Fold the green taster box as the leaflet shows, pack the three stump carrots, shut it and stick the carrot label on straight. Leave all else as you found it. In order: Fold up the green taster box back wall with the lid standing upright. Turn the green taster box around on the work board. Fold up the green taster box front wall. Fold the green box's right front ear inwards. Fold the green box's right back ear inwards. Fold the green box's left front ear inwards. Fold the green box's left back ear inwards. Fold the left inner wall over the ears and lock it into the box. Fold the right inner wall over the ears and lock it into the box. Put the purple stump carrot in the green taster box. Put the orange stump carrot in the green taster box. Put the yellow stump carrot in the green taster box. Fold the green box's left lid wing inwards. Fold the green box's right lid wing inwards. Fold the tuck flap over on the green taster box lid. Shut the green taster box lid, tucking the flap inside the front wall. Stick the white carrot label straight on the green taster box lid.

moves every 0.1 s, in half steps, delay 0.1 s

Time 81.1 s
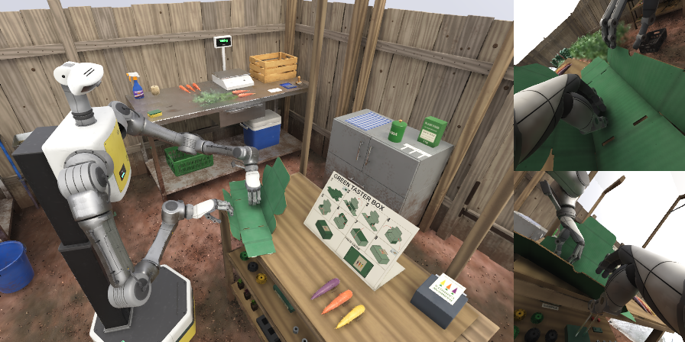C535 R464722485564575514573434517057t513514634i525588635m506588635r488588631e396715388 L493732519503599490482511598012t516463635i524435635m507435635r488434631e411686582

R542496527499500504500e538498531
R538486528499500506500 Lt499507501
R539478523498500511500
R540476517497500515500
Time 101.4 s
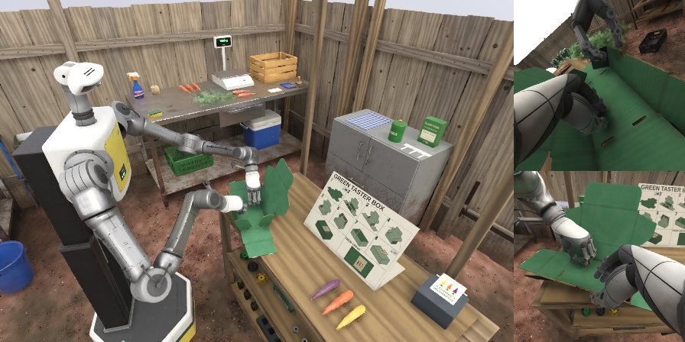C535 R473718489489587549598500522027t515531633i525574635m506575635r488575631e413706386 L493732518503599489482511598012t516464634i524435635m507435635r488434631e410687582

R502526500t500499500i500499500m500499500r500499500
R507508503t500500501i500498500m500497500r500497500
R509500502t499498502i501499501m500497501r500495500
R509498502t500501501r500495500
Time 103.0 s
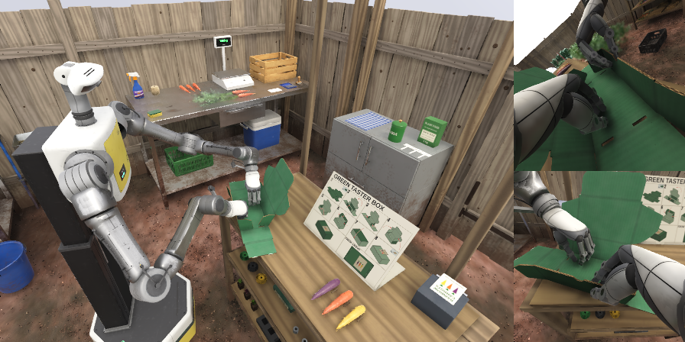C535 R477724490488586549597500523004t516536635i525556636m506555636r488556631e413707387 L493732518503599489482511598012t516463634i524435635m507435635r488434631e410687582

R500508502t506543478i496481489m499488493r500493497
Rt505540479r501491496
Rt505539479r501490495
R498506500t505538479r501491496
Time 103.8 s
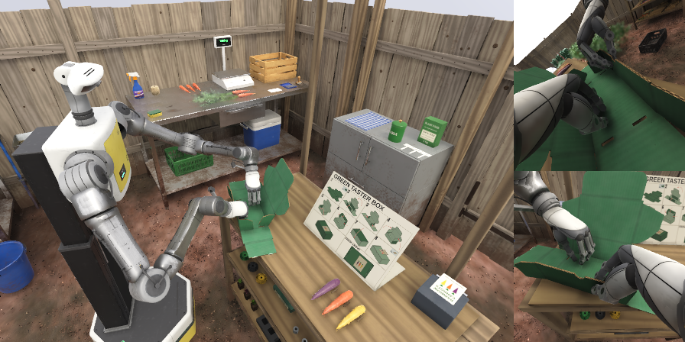C535 R477725490489586549597499523000t517542633i523554634m504555635r489556632e412707388 L493732518502599489482511598013t516464634i524435635m507434635r488434631e410687582

Rt503537480 L498404509498484498500t498513499i500489500m500489500r500489500
Rt503537480 L486404513498478498500t500501499i500489500m500489500r500489500
R494506499t503537480 L475430521498470498500t500498499i500489500m500489500r500489500
Rt503537480 L471458528496464499500t500501499i500489500m500490500r500490500
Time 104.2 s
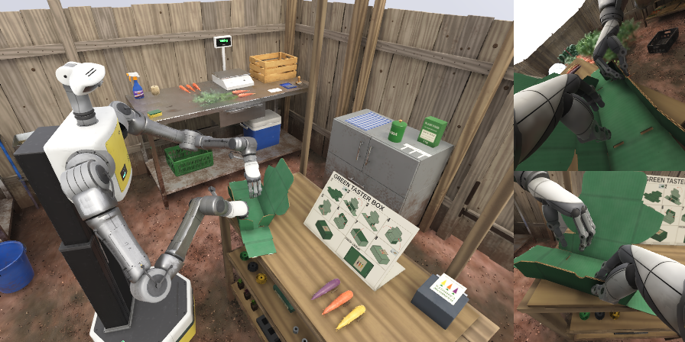C535 R478725490489586549597499523000t517542633i523554634m504555635r489555632e412707387 L493716520504599489472512595046t513485635i524423635m507423635r488422631e409684588

Rt503537480r500491495 L467472531496462499500
Rt502537480 L467474531498462498500
Rt502537480 L467476529498462498500
Rt502537480 L467476529498462498500
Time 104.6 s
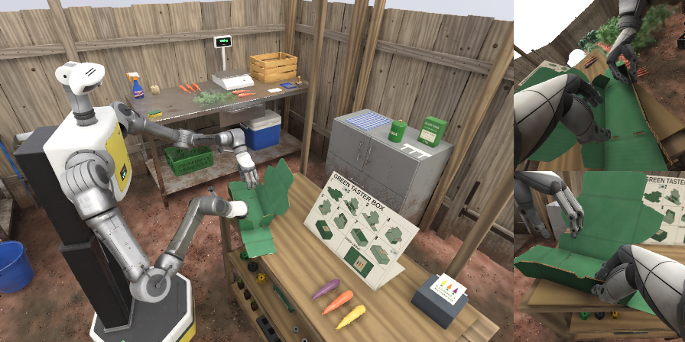C535 R478725490489586549597499523000t517542633i523554634m504555635r489555631e412707387 L487708526508599488448514584057t513486634i524413635m507413635r488413631e399687595

Rt502537480 L469476528498462498500
Rt502537481 L469476528498462498500
Rt501537481 L468478526498464498500e463528499
Rt501537481 L468480524496464499500e466530492
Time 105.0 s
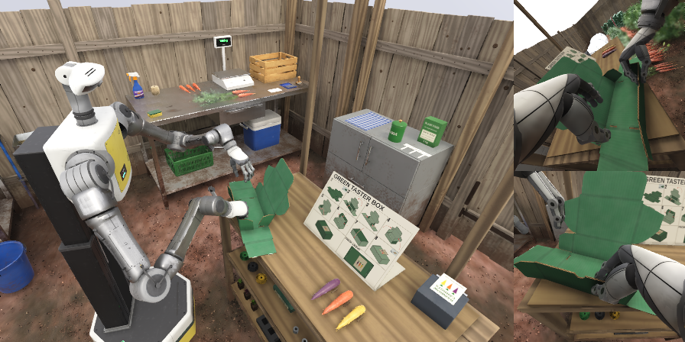C535 R477725490489586549597499523000t517542633i523554634m504555635r489555631e412707387 L480703532513599489427517566057t513486634i524412635m507413635r488412631e388692598

Rt501537481 L471490520492464500500
Rt501537481 L474498515487466498500
Rt501537481 L478508510484468499500
Rt501537481 L479512508481468497500
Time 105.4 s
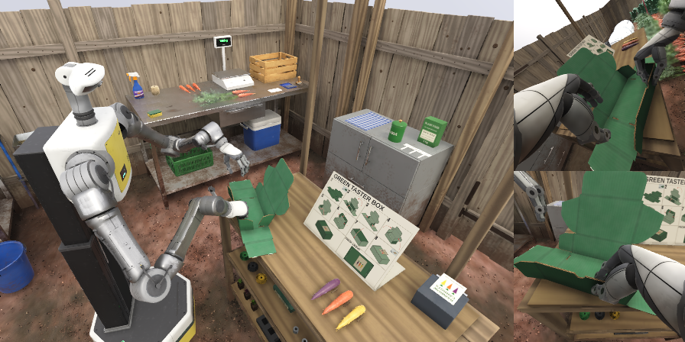C535 R477725490489586549597499523000t517542633i523554634m504555635r489555631e412708387 L475701537517598487412521543057t513486634i524412635m507413635r488412631e380700596

Rt500537481 L479512508481468497500
Rt500537481 L479512506481468497500
Rt500537481 L479510506481468495500
Rt500537481 L479512506481468495500
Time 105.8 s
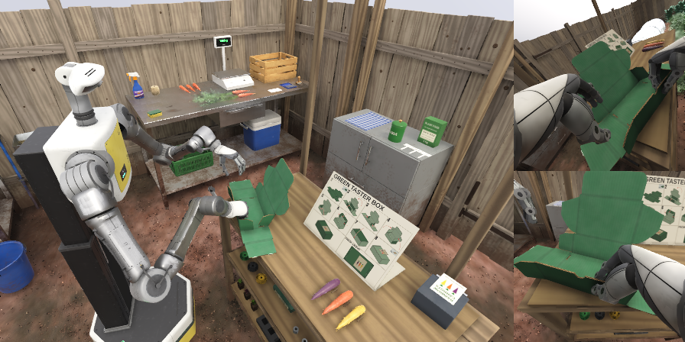C535 R477725490489586549597499523000t517542633i523554634m504555635r489555631e412708387 L471703538523595477405527518057t513486634i524412635m507413635r488412631e369709588

Rt500537481 L477512506481468497500
Rt499536481 L477512506481468497500
Rt499536481r500490495 L479512506483468497500
Rt499536481 L479512506483468497500
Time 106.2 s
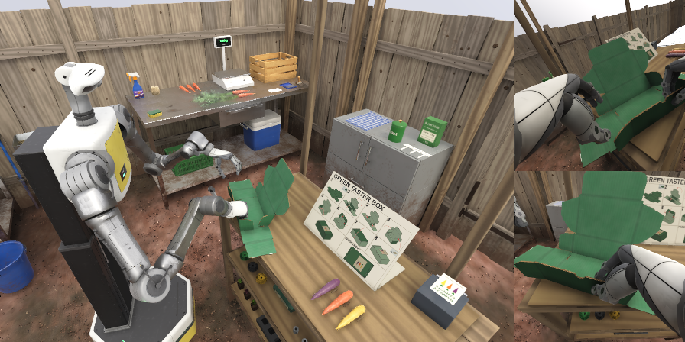C535 R477725490489586549597499523000t517542633i523554634m504555635r489555631e412708387 L467705540532590470405530491057t513486634i524412635m507413635r488412631e358718577

Rt499536481 L479512506481468495500
Rt499536481 L479512506481468495500
Rt498536481 L477512506481466497500e459514447
Rt498536481 L478516504481468497500e461506475
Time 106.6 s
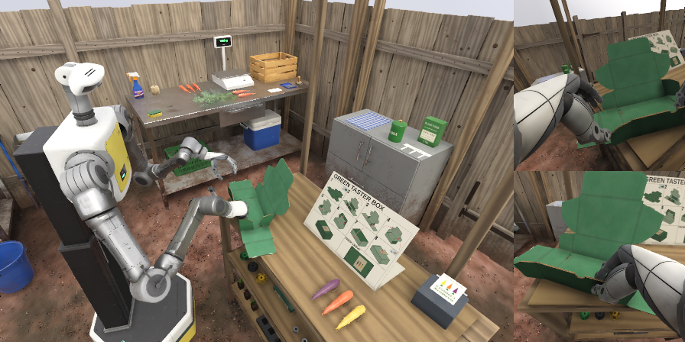C535 R477725490489586549597499523000t517542633i523554634m504555635r488555631e412708387 L463708541542585467411530465057t513486634i524412635m507413635r488412631e348724562

Rt498536481 L486532501481470497500e460504481
Rt498536481 L498552498485474497500e462504481
Rt497536481i497482491 L512576490491484498500e471502487
Rt497536481 L522586486e486500499
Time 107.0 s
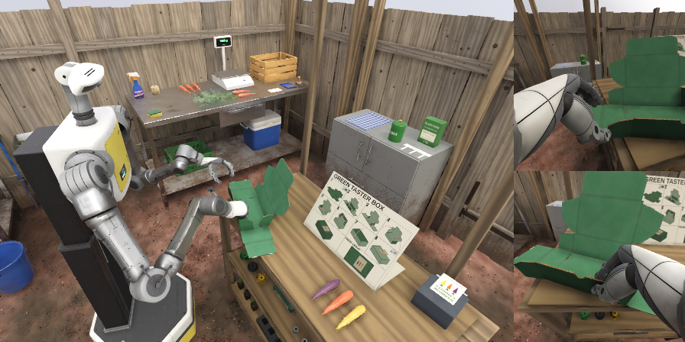C535 R477725490489586549597499523000t517542633i523554634m504555635r488555631e412707388 L461714542551579466422525442057t513486634i524412635m507413635r488412631e340725556

Rt497536481 L516558489e497498505
Rt497536481 L506522497e501498506
Rt497536481
Rt497536481 L498498500
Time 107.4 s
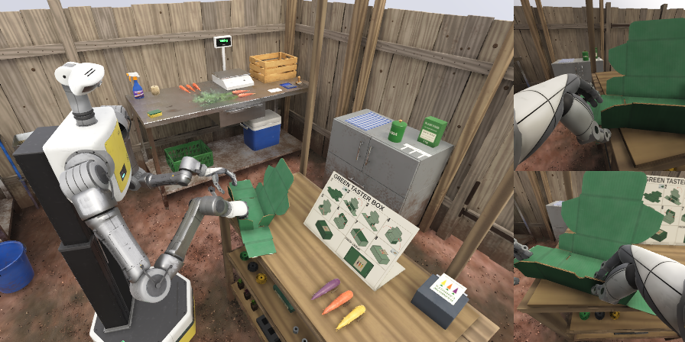C535 R478725490489586549597499523000t517541633i525554634m504555635r488555631e412707388 L464726540552579466424525440057t513486634i524412635m507413635r488412631e337725557

Rt496536481
Rt496536481
Rt496536481r501489494 L498498502
Rt496536481 L499498504
Rt496536481
Rt495536481 L498498500
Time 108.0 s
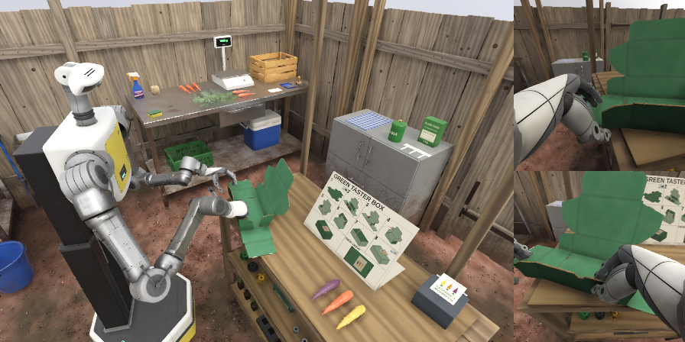C535 R478725490489586549597499523000t517541633i525554634m504555635r488555631e412707388 L464726540552579466424524440057t513486634i524412635m507413635r488412631e337724557

Rt495536481i496483491
Rt495536481
Rt495536481 L506502501
Rt495536481 L523508504
Rt495536481 L536510508500498500500
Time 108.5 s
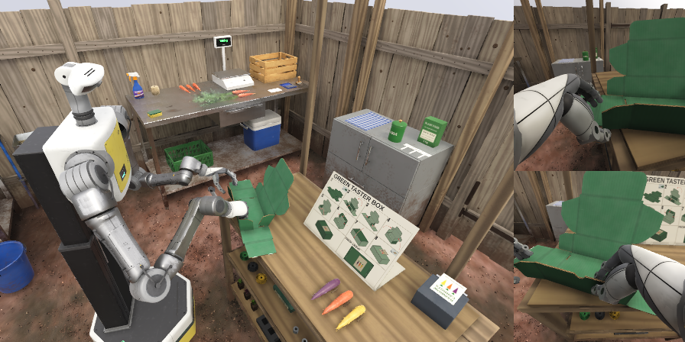C535 R477725490489586549597499523000t517541633i524554634m504555635r488555631e412707388 L465727540552579466424524440057t513486634i524412635m507413635r488412631e338725557

Rt494536481 L541504513500494500500e544498506
Rt494536481 L541498515500490502500e550496515
Rt494536481 L544494508502486502500e557494514
Rt494536481 L544494498503482504500e562494503
